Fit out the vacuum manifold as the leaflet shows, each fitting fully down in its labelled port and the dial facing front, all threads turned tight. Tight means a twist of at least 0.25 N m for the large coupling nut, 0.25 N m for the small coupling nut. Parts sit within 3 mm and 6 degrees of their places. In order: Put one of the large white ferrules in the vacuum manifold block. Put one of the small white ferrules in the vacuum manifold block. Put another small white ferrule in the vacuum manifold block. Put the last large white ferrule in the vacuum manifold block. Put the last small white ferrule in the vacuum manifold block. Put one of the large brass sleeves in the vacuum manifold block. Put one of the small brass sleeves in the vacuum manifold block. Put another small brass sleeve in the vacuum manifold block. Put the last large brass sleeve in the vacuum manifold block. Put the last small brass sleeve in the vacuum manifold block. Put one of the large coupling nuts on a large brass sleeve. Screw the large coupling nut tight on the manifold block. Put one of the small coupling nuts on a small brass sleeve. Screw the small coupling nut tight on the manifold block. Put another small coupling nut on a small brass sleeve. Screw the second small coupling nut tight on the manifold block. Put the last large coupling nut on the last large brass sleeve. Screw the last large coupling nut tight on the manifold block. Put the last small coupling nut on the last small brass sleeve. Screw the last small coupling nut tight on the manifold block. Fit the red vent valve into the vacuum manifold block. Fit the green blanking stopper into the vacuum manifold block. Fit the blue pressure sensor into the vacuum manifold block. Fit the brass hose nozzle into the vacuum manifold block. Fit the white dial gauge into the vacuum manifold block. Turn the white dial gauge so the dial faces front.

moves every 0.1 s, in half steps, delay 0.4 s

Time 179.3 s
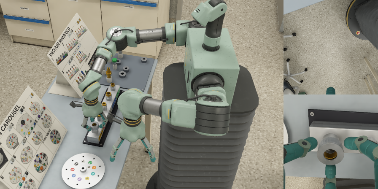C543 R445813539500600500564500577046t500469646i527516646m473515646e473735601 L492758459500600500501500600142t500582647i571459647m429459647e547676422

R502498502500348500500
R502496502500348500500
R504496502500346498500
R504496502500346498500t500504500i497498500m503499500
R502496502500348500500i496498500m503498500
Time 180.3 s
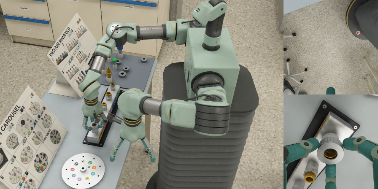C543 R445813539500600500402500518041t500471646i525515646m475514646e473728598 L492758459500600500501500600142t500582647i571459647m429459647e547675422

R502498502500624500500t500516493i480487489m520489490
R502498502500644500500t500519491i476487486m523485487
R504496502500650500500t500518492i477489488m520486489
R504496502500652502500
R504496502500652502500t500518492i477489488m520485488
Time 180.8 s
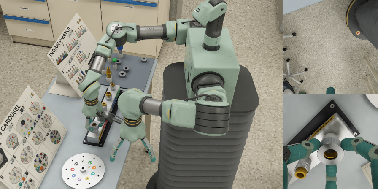C543 R445813538500600500400500491037t500473647i523513647m478514646e473727598 L492758459500600500501500600142t500582647i571459647m429459647e547675422

R504496502500654502500
R504496502500654500500
R504496502500654500500e501528504
R504496502500652500500
R502496502500652502500
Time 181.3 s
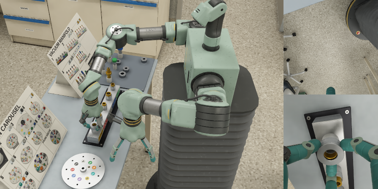C543 R445814538500600500439500579034t500475646i522512646m479514646e473730599 L492758459500600500501500600142t500582647i571459647m429459647e547676422

R502496502500652502500i476490488m520484488
R502496502500654502500
R502496502500654500500
R504496502500654500500
R502496502500654500500
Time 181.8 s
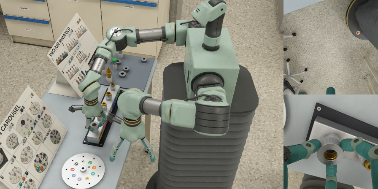C543 R445814538500600500537500593034t500475646i522512646m479513646e473735601 L492758459500600500501500600142t500582647i571459647m429459647e547675422

R502496500500652500500t500516493i480490490m518485489
R502496500500652500500t500518492i478489489m521484488
R502496502500652500500e506536501
R502496502500654500500i478489488
R502496502500654500500
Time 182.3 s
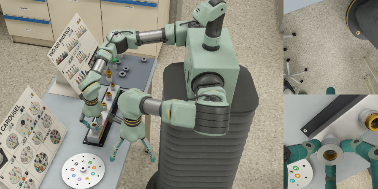C543 R445814539500600500600500504034t500475646i521513646m478513646e473739602 L492758459500600500501500600142t500582647i571459647m429459647e547676422

R502496502502654500500
R502496502500654500500
R502496502500654500500
R502496502500654500500
R502496502500652500500
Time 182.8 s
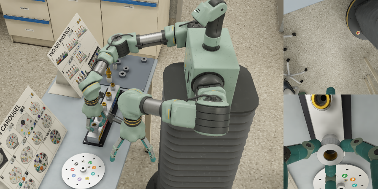C543 R445814538500600500554500416034t500475646i521513646m478513646e474746603 L492758459500600500501500600142t500582647i571459647m429459647e547676422

R502496502500646500500
R501496504500606500500
R501496504500562500500
hold
hold
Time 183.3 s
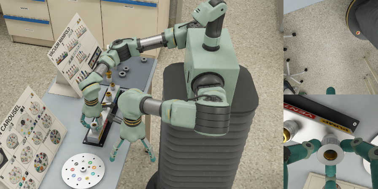C543 R445814538500600500455500411034t500475646i521513646m478513646e476753602 L492758459500600500501500600142t500582647i571459647m429459647e547676422

hold
hold
Rt500514494i483491492m516488492
R501496504500490500500t500505498i494497498m505495498
R501496504500452500500t500499500i501500500m499500500
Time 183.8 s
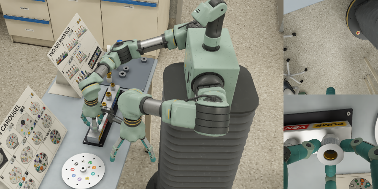C543 R445814538500600500426500433034t500475646i521513646m478513646e477756602 L492758459500600500501500600142t500582647i571459647m429459647e547676422

R501496504500408500500t500498500i502501500m498501500
R501496504500374500500t500497500i502501500m498502500
R504498502500360500500t500497500i502500500m497502500
R504498502500354500500t500498500i501500499m498501500e492470497
R504498500500352500500i501500499
R504498500500352500500
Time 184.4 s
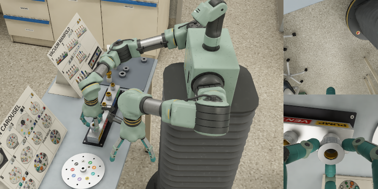C543 R445814539500600500440500420038t500473646i523514646m476513646e476754602 L492758459500600500501500600142t500582647i571459647m429459647e547676422

R502496502500352500500t500499500i502501500m499501500
R504496502500352500500
R502496502500352500500i502501501
R504498502500352500500
R502496502500352500500t500499501
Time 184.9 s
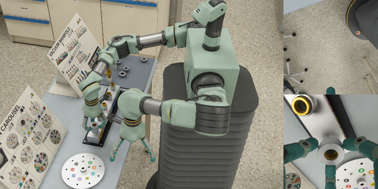C543 R445814538500600500542500409043t500470646i525515646m474515646e475748602 L492758459500600500501500600142t500582647i571459647m429459647e547676422

R502496502500352500500t500499500
R502496502500352500500
R504498502500352500500
R504498502500352500500
R504498502500352498500e499488490
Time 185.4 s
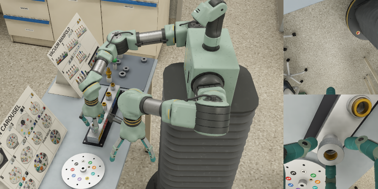C543 R445814539500600500599500487047t500469647i527516647m473515646e474741602 L492758459500600500501500600142t500582647i571459647m429459647e547676422

R502496502500352500500
R502498502500352500500
R502496502500350500500
R502496502500350500500
R502496502500352500500
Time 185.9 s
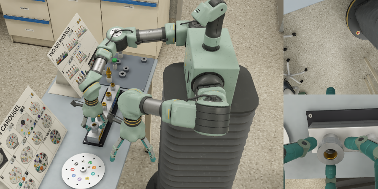C543 R445814538500600500564500577047t500468646i527516647m473515646e473736601 L492758459500600500501500600142t500582647i571459647m429459647e547676422

R502498502500352500500
R502496502500352500500t500503500i496498500m503498500
R504498502500352498500t500509500i496497500
R504496502500358498500t500504500i496497500m503498500
R502498502500396500500t500504500i496497500m503498500
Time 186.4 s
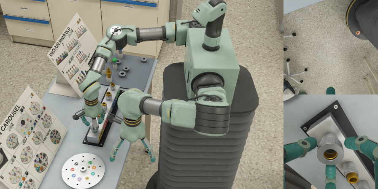C543 R445814538500600500468500595047t500468646i527516647m473515646e473732600 L492758459500600500501500600142t500582647i571459647m429459647e547676422

R502496502500440500500t500499500i495497500m503498501
Rt500504499i495497498m504498499
Rt500513495i485491493m515492493
Rt500522490i476485486m524487486
Rt500523489i474484484m526486485
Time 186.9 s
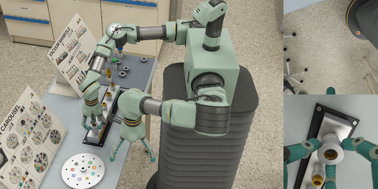C543 R445814538500600500406500534038t500473647i523513647m476513646e473729598 L492758459500600500501500600142t500582647i571459647m429459647e547676422

Rt500520491i478485487m522488488
Rt500515494i483487491m517491492
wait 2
R502496502500546500500
R504496502500590500500
R504496502500628500500
R502496502500642502500
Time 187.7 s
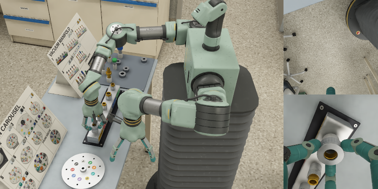C543 R445814538500600500404500528034t500475646i521513646m478512646e473728598 L492758459500600500501500600142t500582647i571459647m429459647e547676422

R502496502500648502500e501526508
R502496502500650502500t500517493i481487489m518489491
R502496502500652500500t500519492i478485487m520487489
R502496502500652500500t500520491i477484486m522486488
R502496502500652500500t500522490i475483484m524485486
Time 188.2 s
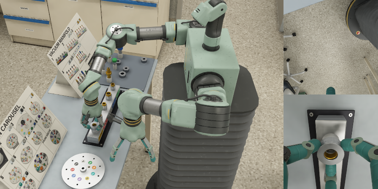C543 R445814538500600500434500575034t500474646i522513646m478513646e473730599 L492758459500600500501500600142t500582647i571459647m429459647e547676422

R502496502500652500500
R502496502500650502500
R502496502500650502500
R502496502500650500500
R502496502500652500500
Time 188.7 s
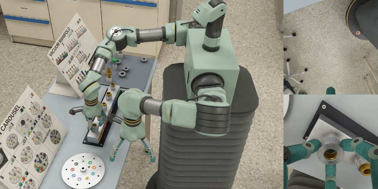C543 R445814538500600500519500598034t500475646i522512646m478512646e473734600 L492758459500600500501500600142t500582647i571459647m429459647e547676422

R502496502500652500500
R502496502500648500500
R502496502500630500500
R502496502500610500500t500519491i478484486m520486488
R502496502500594500500t500515494i483486490m515489492e506528499
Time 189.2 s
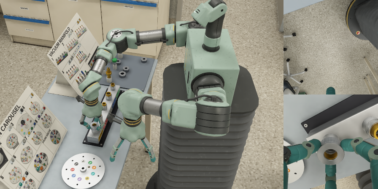C543 R445814538500600500597500525034t500475646i522512646m479512646e473739602 L492758459500600500501500600142t500582647i571459647m429459647e547676422

R501496504500586500500
R503498504500582500500m515488492
R503498504500582500500i482487490
R503498504500582500500t500518492i478487488m517485490
R503498504500582500500t500520491i475486486m519483488
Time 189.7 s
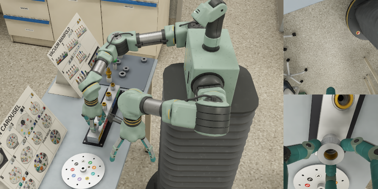C543 R445814538500600500582500443034t500475646i522512646m479512646e474743602 L492758459500600500501500600142t500582647i571459647m429459647e547676422

R504496502500582500500t500522490i473486484m521481486
R502496502500582500500
R502496502500582500500i472488485m520479486
R502496502500578500500m519478486
R504496502500566500500i471491485m518476486
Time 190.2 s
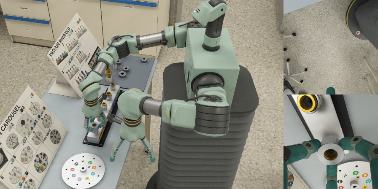C543 R445814538500600500544500410034t500475646i523510646m480514646e475748603 L492759459500600500501500600142t500582647i571459647m429459647e547676422

R504496502500550500500
R504496502500538500500i470493485m516474486
R502498502500492500500i470494485m516472485
Ri470496485
Ri470496485m515471485
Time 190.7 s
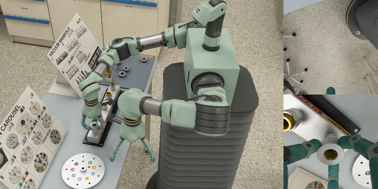C543 R445814538500600500487500401034t500475646i524507646m482517645e476751602 L492758459500600500501500600142t500582647i571459647m429459647e547676422

hold
hold
Rt500515494i482494492m514481491
Rt500504499i495499499m503495499
Rt500499500i501500500m499501500
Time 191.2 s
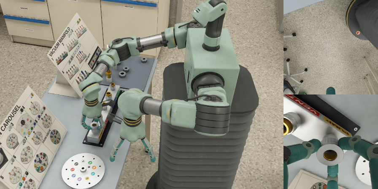C543 R445814538500600500484500401033t500475646i522508645m480515645e476751602 L492758459500600500501500600142t500582647i571459647m429459647e547676422

Rt500498500i501502500m498501500
Rt500497500i502502500m497501500
Rt500495500i503504500m495501500
Ri504506500m495500500
R504496502t500497500i503506500
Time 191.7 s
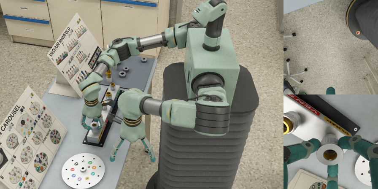C543 R445814538500600500485500401036t500473647i524508646m479517646e475751602 L492758459500600500501500600142t500582647i571459647m429459647e547676422

Ri501504500m497499501
hold
hold
hold
R502492500
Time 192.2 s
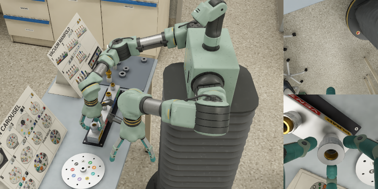C543 R445814538500600500484500401047t500468647i528513646m474517646e476751602 L492758459500600500501500600142t500582647i571459647m429459647e547676422

R502476500
R503458504500498500500t500501500i499500500m502499500
R508448515500494500500t500505499i495497499m506496498
R516450536500486500500t500501500i499500500m501499500
R526464568500476500500
R536476597500466500500i501501501
R546486620498456500500
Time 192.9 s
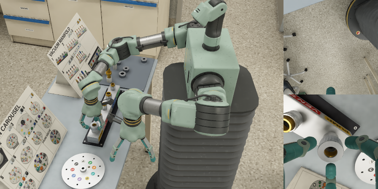C543 R445812538500600500485500401049t500468647i529516646m472516647e475749602 L492758459500600500501500600142t500582647i571459647m429459647e547676422

R552492635498452500500
R555496642500450500500
R557496644500448500500
R557496642500448498500
R557498642500448498500
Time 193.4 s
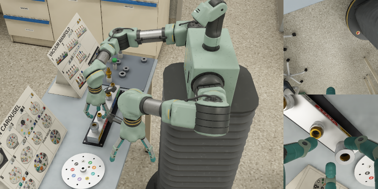C543 R449805549500600500498500400046t500469646i527516647m473515647e475745617 L492758459500600500501500600142t500582647i571459647m429459647e547676422

R557498642502448498500
R557498644502448500500
R557498644500448500500
R557498644500448500500
R557498644500448498500
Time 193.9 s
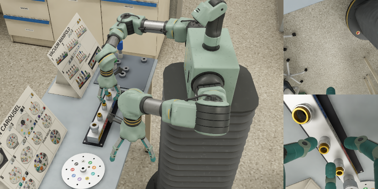C543 R459805576500600499533500405046t500469647i527516647m473515647e484742646 L492758460500600500501500600142t500582647i571459647m429459647e547676422

R557498644500448500500
R557498642500448500500
R557498642500448500500
R557498642502448500500
R555498642502448500500
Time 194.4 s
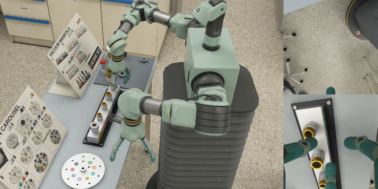C543 R471805607500600500566500425046t500469647i527516647m473515647e503737670 L492758460500600500501500600142t500582647i571459647m429459647e547676422

R557500642502448500500
R555498642500448500500
R555500642500448500500
R555502642500448500500
R555510640502448500500
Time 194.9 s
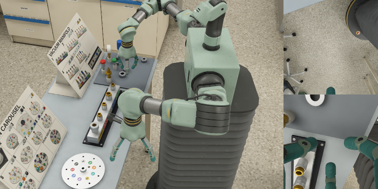C543 R481805633499600500587500450046t500469647i527516647m473515647e529733687 L492758460500600500501500600142t500582647i571459647m429459647e547676422

R556518636502448500500
R551528625502450500500
R545540610500454500500
R535554589502460500500
R528562566502464500500
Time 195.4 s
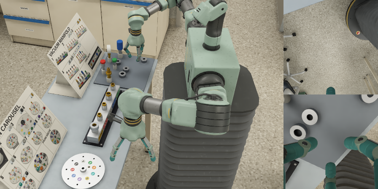C543 R493806663500600499599500486046t500469647i527516647m473515647e555731694 L492758460500600500501500600142t500582647i571459647m429459647e547676422

R519560541502472500500
R511550522500480500500
R505532509500488500500
hold
hold
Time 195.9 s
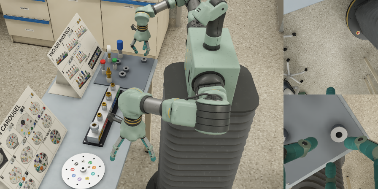C543 R501814684500600499599500517046t500469647i527516647m473515647e566730695 L492758460500600500501500600142t500582647i571459647m429459647e546676422

hold
hold
hold
hold
R500498496
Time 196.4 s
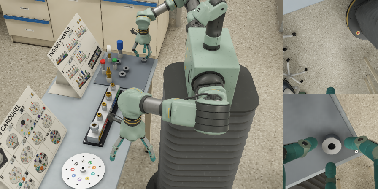C543 R502821687500600499597500526046t500469647i527516647m473515647e565730695 L492758460500600500501500600142t500582647i571459647m429459647e546676422

R501498494
hold
hold
R502496498
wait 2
R508512499
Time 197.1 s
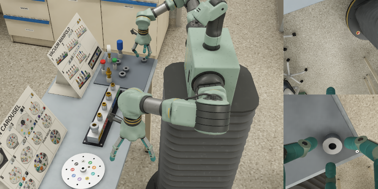C543 R502821687500600500597500526046t500469647i527516647m473515647e565731695 L492758460500600500501500600142t500582647i571459647m429459647e546676422

R512528497
R513538496502502500500
R509536495t500504500i496498500m504498500
R506530497t500505500i495497500m505497500
R504522499t500505500i495497500
R502512498t500501499i498499499m502499499
Rt500505498i493496497m507496497
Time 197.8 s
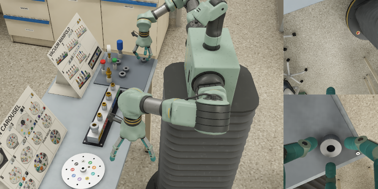C543 R504826687500600500597500525046t500469647i527516647m473515647e564731695 L492758460500600500501500600142t500582647i571459647m429459647e546676422

Rt500510497i487493495m513493495
Rt500515495i482490492m518490492
R502498500i482490491m518490491
Ri483491492m516490492
Rt500511496i485492493m514491493
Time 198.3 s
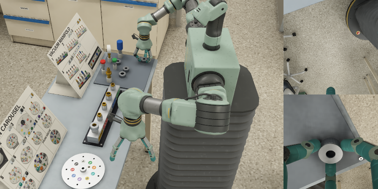C543 R504830686500600500597500525033t500475646i521512646m479512646e562732694 L492758460500600500501500600142t500582647i571459647m429459647e546676422

Rt500509496i487493494m513492494
R502496500500498500500t500508497i488493495m511493495
R502480498500492500500i489494495
R500458496500484500500
R499432490500472502500t500508497m510494496
R496412481500462502500e530494500
R490404469500454500500e522496499
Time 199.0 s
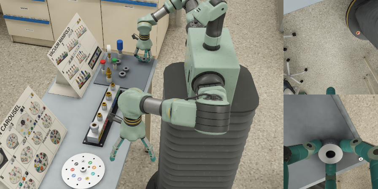C543 R504830686500600500597500525031t500476646i521512646m480512646e562732694 L492758460500600500501500600142t500582647i571459647m429459647e546676422

R485406456500452500500
R479414441500450500500i490495496
R474426430500450500500
R468442417500448498500t500507497m510494496
R465454409500448498500
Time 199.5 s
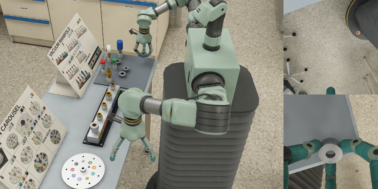C543 R503816683499600500589500546031t500476646i520512646m480512646e567730695 L492758460500600500501500600142t500582647i571459647m429459647e547676422

R464466403500448500500
R462474399500448500500e416502494
R462484399500448500500e407498489
R460490396500448500500e399498484
R460494398500448500500e396498479
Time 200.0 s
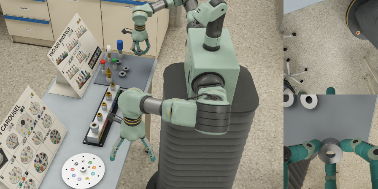C543 R496803669500600500568500574031t500476646i520512646m479512646e562730695 L492758460500600500501500600142t500582647i571459647m429459647e547676422

R462496397500448500500
R462496399500448500500
R462496399500448500500
R462496397500448500500
R462498397500448500500
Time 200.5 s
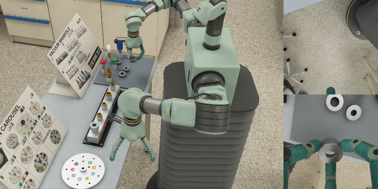C543 R488801649500600500537500593031t500476646i520512646m479512646e545730692 L492758460500600500501500600142t500582647i571459647m429459647e546675422

R460498396498448500500
R460498398498448500500
R460498398498448502500
R462496399500448502500
R462496399500448502500
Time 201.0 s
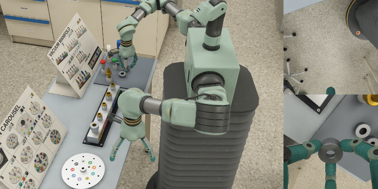C543 R480801629500600501503499600031t500476646i520512646m479512646e524731685 L492758460500600500501500600142t500582647i571459647m429459647e547676422

R462496397500448500500
R462498397500448500500
R460498398500448500500
R460496398500448502500
R460496398500448502500
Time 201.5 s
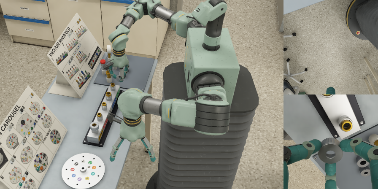C543 R471801609500600500467500595031t500476646i520512646m479512646e505731672 L492758460500600500501500600142t500582647i571459647m429459647e547676422

R462496399500448500500
R462498399500448500500
R462498399498448500500
R462500399498448500500
R462500401498448502500
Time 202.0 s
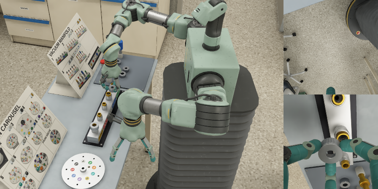C543 R463801588500600501436499577031t500476646i520512646m479512646e489730655 L492758460500600500501500600142t500582647i571459647m429459647e547676422

R462502403500448502500
R467508411500454502500
R473516426500462500500
R482528451500474500500
R491534475
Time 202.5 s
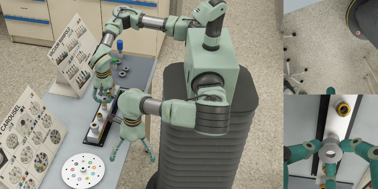C543 R455802570500600500415500553031t500476646i520512646m479512646e479728635 L492758459500600500501500600142t500582647i571459647m429459647e547676422

R499528492
hold
R502504502
hold
Rt500508497i489495496m511493495
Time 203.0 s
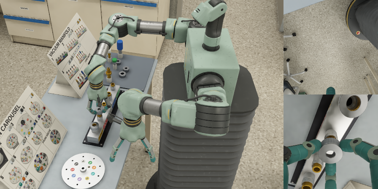C543 R450807556500600501405500530031t500476646i520512646m479512646e474730620 L492758459500600500501500600142t500582647i571459647m429459647e547676422

hold
hold
hold
R503498504
R503498506
Ri490495496m510494495
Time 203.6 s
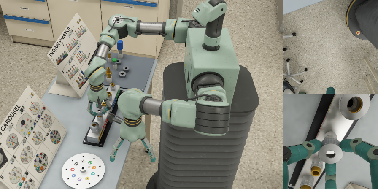C543 R449808556500600500405500530031t500476646i520512646m479512646e474731620 L492758459500600500501500600142t500582647i571459647m429459647e547676422

hold
hold
hold
R501504504
R501510504
R501516504
